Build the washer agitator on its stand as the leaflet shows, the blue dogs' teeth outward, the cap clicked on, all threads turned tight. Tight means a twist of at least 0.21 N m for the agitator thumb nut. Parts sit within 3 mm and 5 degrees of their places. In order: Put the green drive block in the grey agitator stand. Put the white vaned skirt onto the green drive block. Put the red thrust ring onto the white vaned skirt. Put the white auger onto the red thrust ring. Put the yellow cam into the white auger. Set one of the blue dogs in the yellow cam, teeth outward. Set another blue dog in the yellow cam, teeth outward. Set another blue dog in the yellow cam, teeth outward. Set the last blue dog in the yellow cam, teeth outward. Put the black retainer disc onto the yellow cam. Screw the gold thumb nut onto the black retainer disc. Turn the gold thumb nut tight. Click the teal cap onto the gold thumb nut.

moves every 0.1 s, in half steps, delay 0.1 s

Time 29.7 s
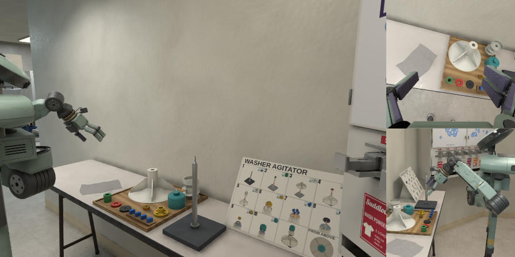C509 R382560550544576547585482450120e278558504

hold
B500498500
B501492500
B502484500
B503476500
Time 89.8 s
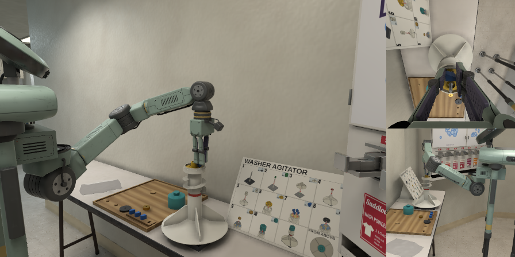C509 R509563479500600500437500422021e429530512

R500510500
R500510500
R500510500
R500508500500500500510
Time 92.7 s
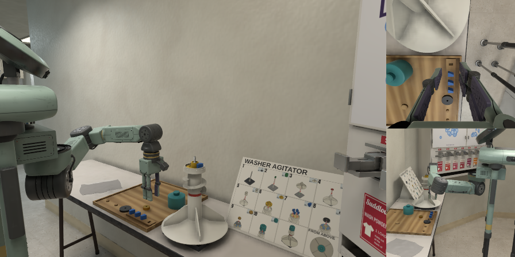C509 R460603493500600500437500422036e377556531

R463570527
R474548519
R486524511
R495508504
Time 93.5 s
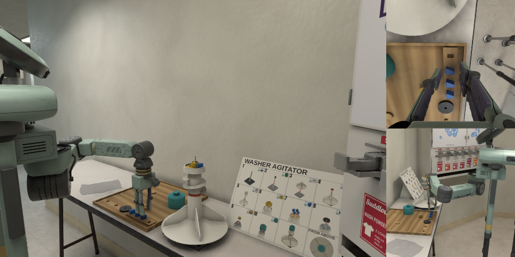C509 R450622500500600500437500422036e365565530

R500532500e498522501
R499528498e496518501
R499518498
R500508500500500500480
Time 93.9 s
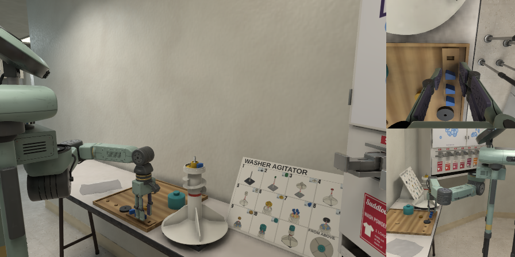C509 R450628500500600500437500422036e365569530

hold
R501502502
hold
hold
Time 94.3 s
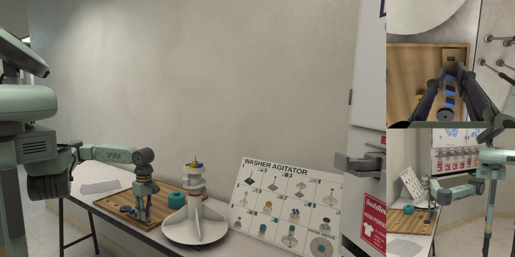C509 R450629500500600500437500422021e365570530

hold
hold
R500500500500500500494
hold
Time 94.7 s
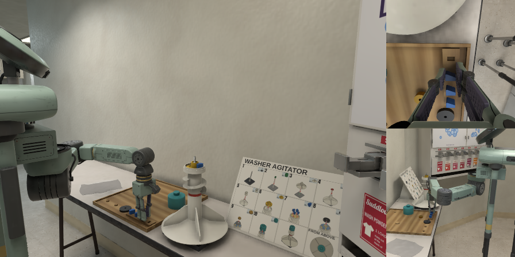C509 R450629500500600500437500422021e365570530

hold
R500478500
R502452499500504500500
R514430491500516500500
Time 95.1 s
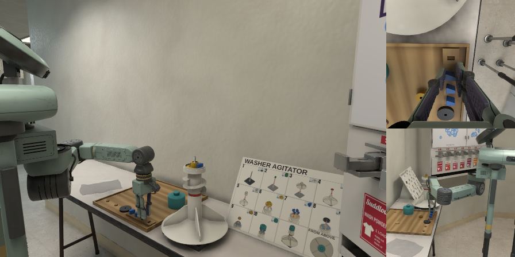C509 R450626500500600500437500422021e365569530

R529418484500532500500
R540410480500544500500
R545408476500550500500
R547406475500554500500e562432496
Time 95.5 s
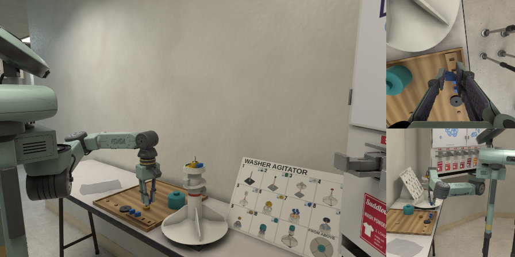C509 R456608497500600500420500440021e372561531

R545406473500552500500e558430492
R544404472500550500500e559444490
R541406472500548500500
R541406472498548501500
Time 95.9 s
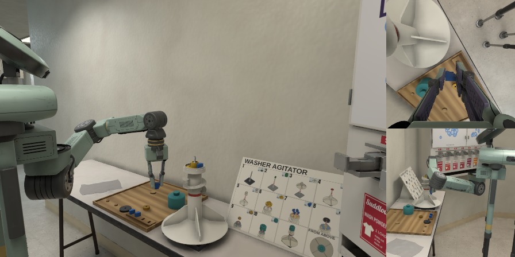C509 R466588491500600500404500473021e385548530

R543406470498548501500
R549410468500550500500
R559416468500556500500e573452472
R572430468500562500500e576448464
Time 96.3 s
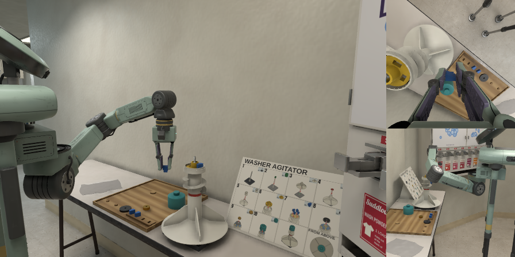C509 R475569485500600500400500509021e399540527

R580444468500566500500e585464462
R581466473502562499500
R570488479500550497500
R551506487500536497500
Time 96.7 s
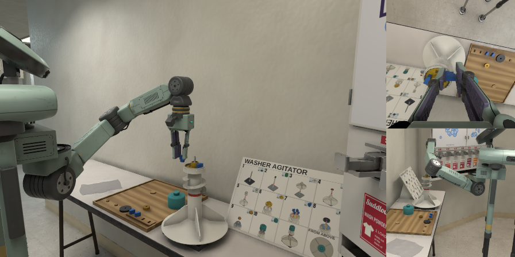C509 R491558479499600500414499551021e417533519

R529518494502520499500
R513516497
R504508499500502500500
hold
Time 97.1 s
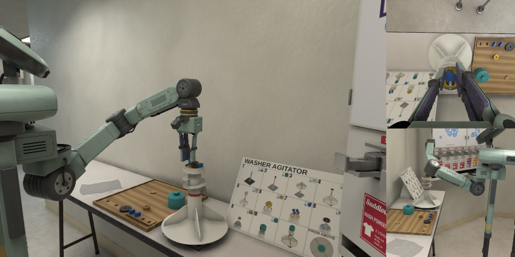C509 R497561477500600501422499562021e424535517

hold
hold
R500504500
R500508500
R500510500
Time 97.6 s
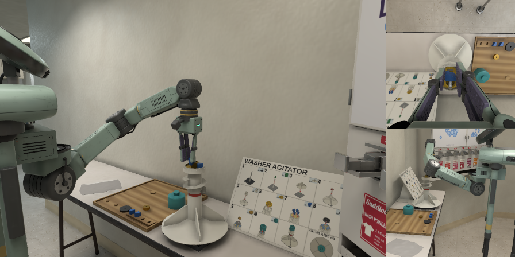C509 R497561477500600500422499562021e424535518

R498510501499500498500
R500510500
R500510500
R500510500
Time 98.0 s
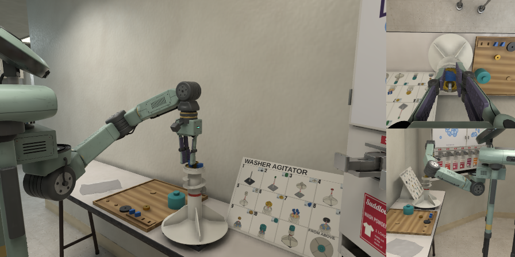C509 R497563478500600500422500562021e424537518

R500510500
R500510500
R500510500500500500510
R500506500500500500508
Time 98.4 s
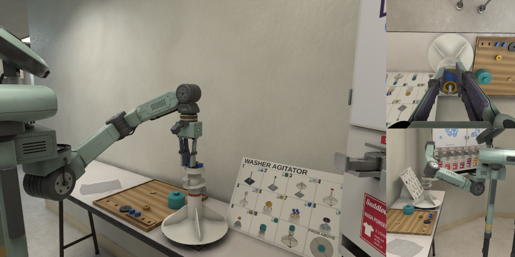C509 R497565478500600500422500562021e424538519

hold
hold
hold
hold
R496482498500498500500
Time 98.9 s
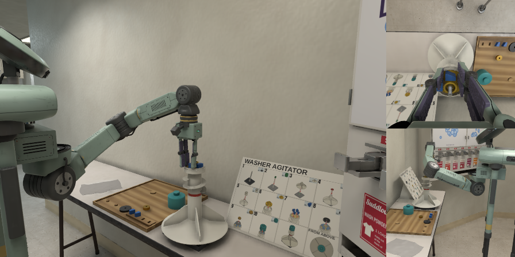C509 R497566478500600500422500562029e423538519

R489466496500494500507
R472470497500482500500
R457490501500466500500
R438516506500448500500
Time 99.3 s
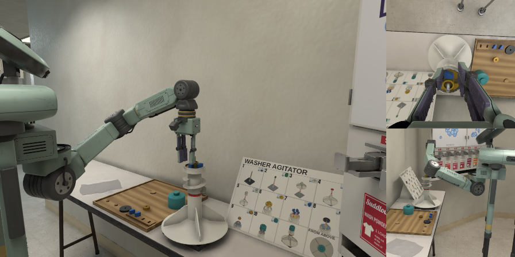C509 R494561477500600500418500557032e422535519

R425536512500432500500
R425560522498430501500
R434576530498434501500
R444588535498440501500
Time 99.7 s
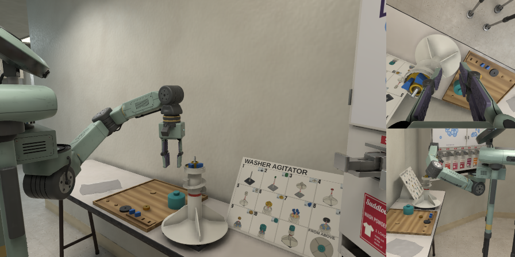C509 R480568480501600500402501518036e406535524

R451590538498446501500
R452594542498450501500e426528514
R452592542500454500500
R447586543500456500500
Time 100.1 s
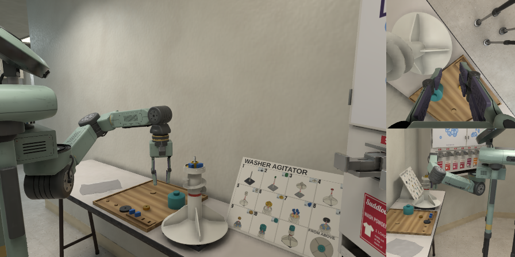C509 R469588487500600500403500477036e389541528

R443582544500454500500
R439580545501454502500
R437580543501456502500
R437576543500458500500
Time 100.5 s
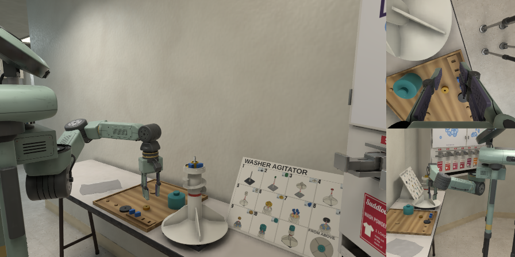C509 R459603495500600500414500450036e372547528

R442566542500462500500
R454550532500470500500
R468532521500480500500
R483516511501490502500
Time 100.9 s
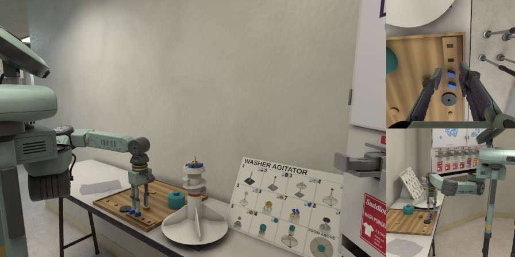C509 R445620505500600500434500425036e357553526

hold
hold
hold
R500512500
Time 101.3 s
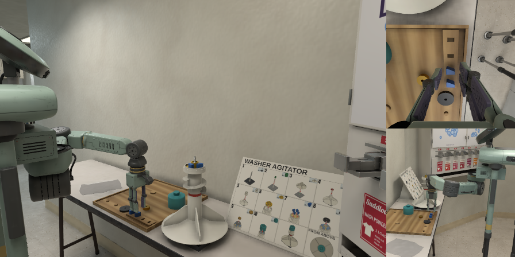C509 R443622506500600500437500422036e355554525

R500526500
R500532500
R500528500
R500518500
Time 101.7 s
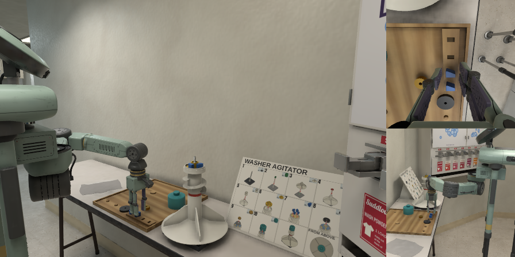C509 R443626506500600500437500422036e355556526

R500508500500500500480
R500504500
hold
hold
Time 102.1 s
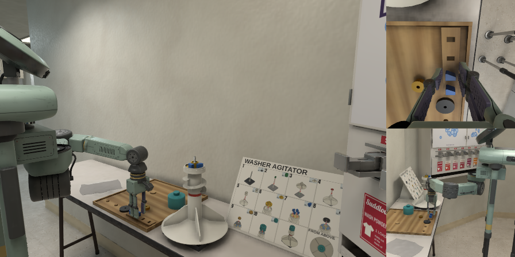C509 R443629506499600500437500422030e355557526

hold
hold
hold
R502478499500498500494
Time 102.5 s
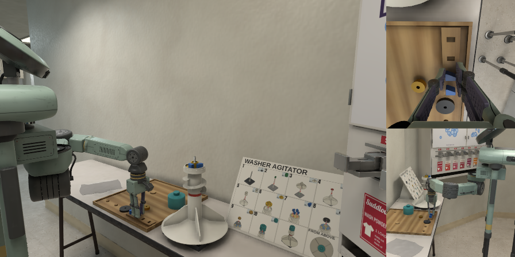C509 R443629506500600500437500422021e355557526

R506458498500492500500
R519446498500472500500
R535448495500450500500
R546446493500434500500
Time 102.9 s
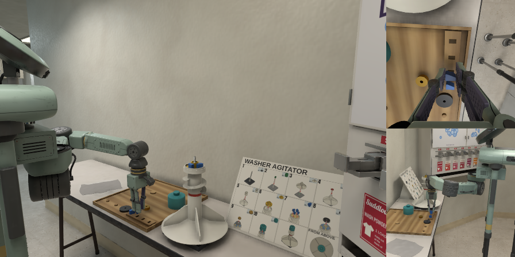C509 R444622506500600500444500417021e357553526

R552444494500426500500
R555438494500422500500
R553436493500422500500e553476505
R553432493502420499500e552482504
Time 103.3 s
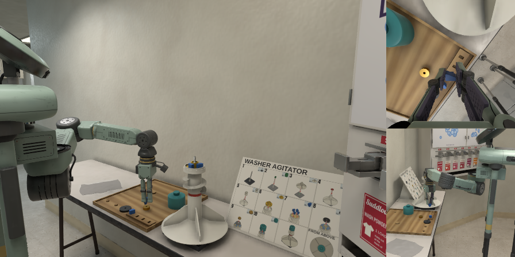C509 R455610505499600500492500400021e368543526

R552432494502422499500e553490505
R555426494500422500500e554478500
R555422494500422500500e558482499
R553418495500422500500e558470492
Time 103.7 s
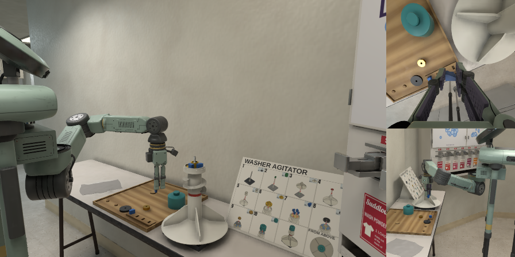C509 R466595503500600500547500412021e379539527

R553416495500422500500e558476492
R551418492500420500500e556464483
R551424490500420500500e555468481
R545436486502422499500e549470481
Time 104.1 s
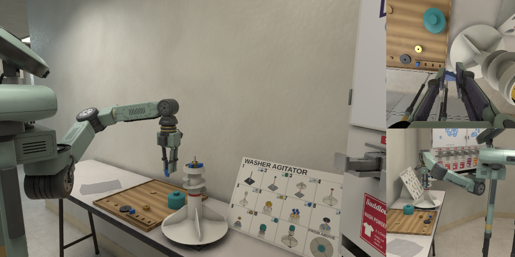C509 R476579502500600499584500446021e391533525

R543442483502422499500e550478482
R539450478500420500500e549482484
R538458477500420500500e551494487
R535468474500420500500e543486483
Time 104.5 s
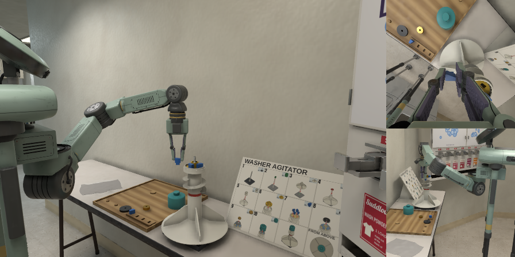C509 R486565499500600500600500506021e402528521

R531476472500422500500e532476476
R526484469502426499500e530486483
R522492470502432499500e525494490
R517506476499448498500e516494492
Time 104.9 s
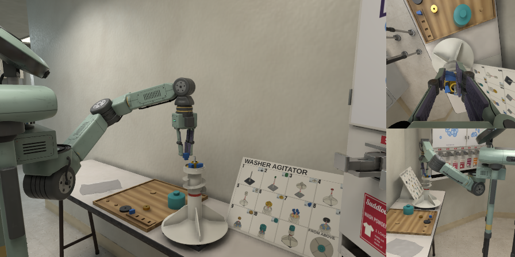C509 R493559493500600500582500558021e410525517

R510514487499470498500
R503514495500486500500
hold
hold
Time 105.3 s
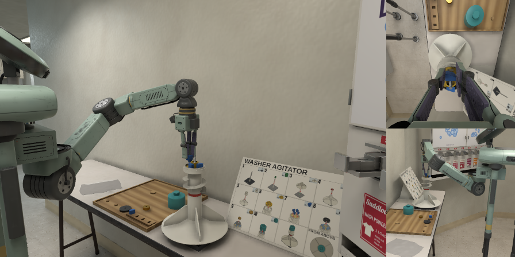C509 R495561489501600500563499577021e412524516

hold
R500502500
R500506500
R502508499
R502510499
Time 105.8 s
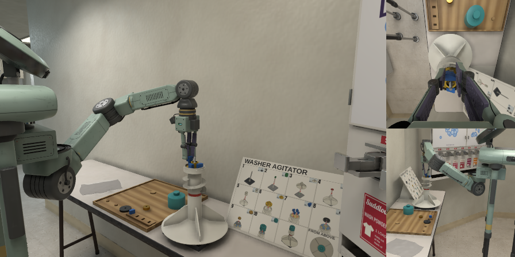C509 R495562489501600500563499577021e412524516

R500510500
R500510500
R500510500
R500510500
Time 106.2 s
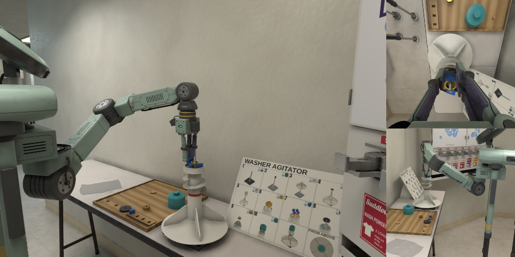C509 R495564489501600500563499577021e412525516

R500510500
R500510500
R500508500498500501510
R500504500498500501508
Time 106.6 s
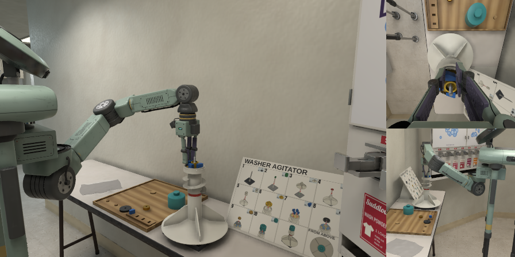C509 R495566489500600500563500577021e412525517

R500500500
hold
hold
hold
R499482506500502500500
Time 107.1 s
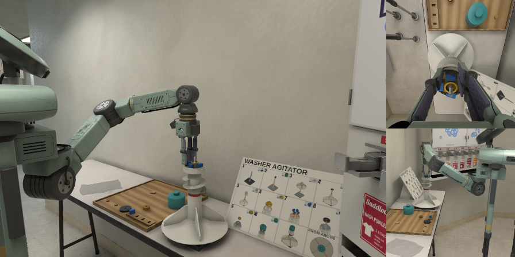C509 R495566489500600500563500577029e412526517

R496468511500510500507
R485472517502528499500
R474492521500548500500
R463508525500564500500
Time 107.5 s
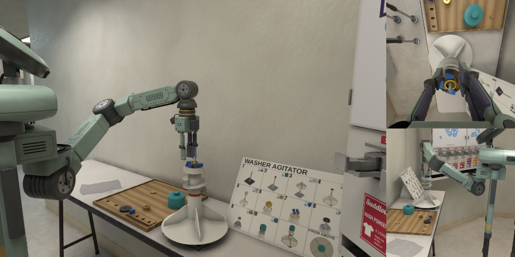C509 R494562491500600500570500571035e411525517

R458520524501572502500e472544533
R454528522501576502500
R452534524500580500500
R448542524500580500500e448538524
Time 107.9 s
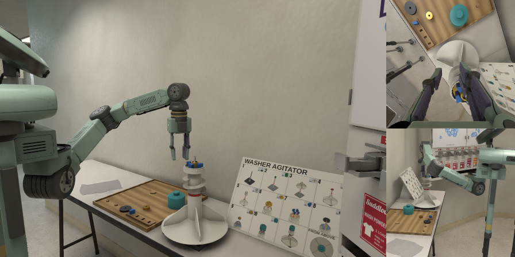C509 R487564495500600500593500536036e405533523

R445548521500578500500e437526518
R441558520500580503500e429520514
R440564521500580503500e429530514
R438572519500578500500e426532511
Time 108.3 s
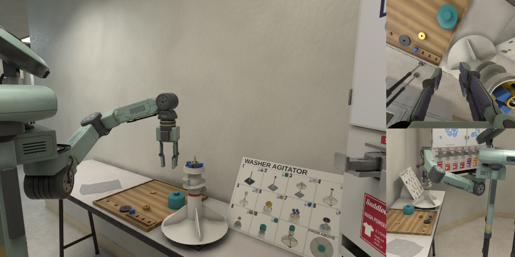C509 R474575501500600500596500472036e392540528

R436580516500578500500e419528504
R436580516498578501500e422530502
R437580518498580501500
R441574517500580500500e431542497
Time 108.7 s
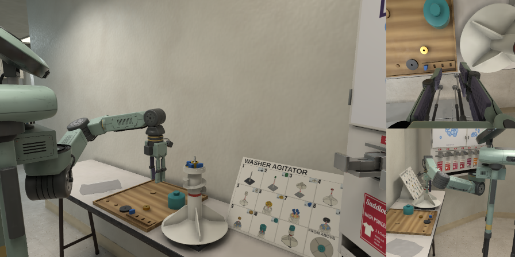C509 R461591504500600500566500425036e376547529

R445568514500578500500e434534492
R447562514500578500500e441542491
R450562515500580500500e445560493
R453558515500578500500
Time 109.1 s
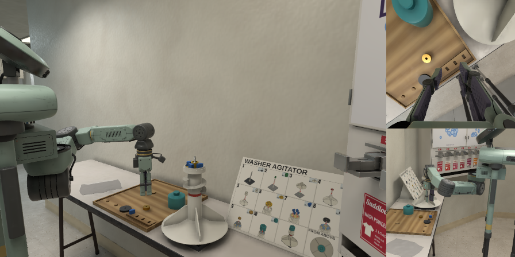C509 R449606507500600500515500401036e362556528

R456552515501576502500
R460546514501572502500
R466540512500566500500
R474528509500550500500
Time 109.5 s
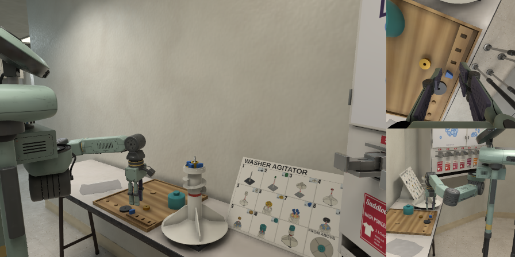C509 R441616510500600500466500406036e351568525

R482518507501534502500
hold
R498502501500504500500
hold
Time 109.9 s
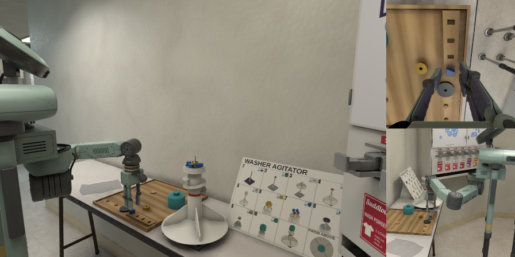C509 R436622512500600500437500422036e347572523

hold
R500514500
R500526500
R500532500
